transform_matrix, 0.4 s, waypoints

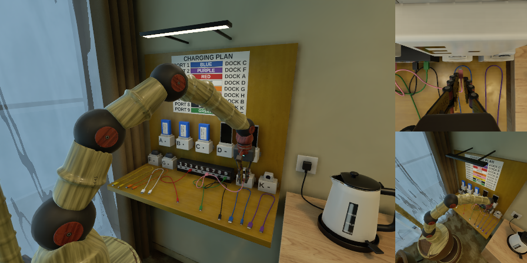R 688 -290 79, 18 0 -98, 1 -100 0, 11. Base. Camera -181 -457 552, 87 42 -26, 43 -90 0
matrix: 0.983 0.006 0.184 0.688 0.006 -1.000 0.002 -0.290 0.184 -0.001 -0.983 0.079; gripper: 0.011
base: 0.000 0.000 0.000

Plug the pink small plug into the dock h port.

matrix: 0.981 0.012 0.194 0.696 0.012 -1.000 0.000 -0.290 0.194 0.002 -0.981 0.051; gripper: 0.000
base: 0.000 -0.001 0.000
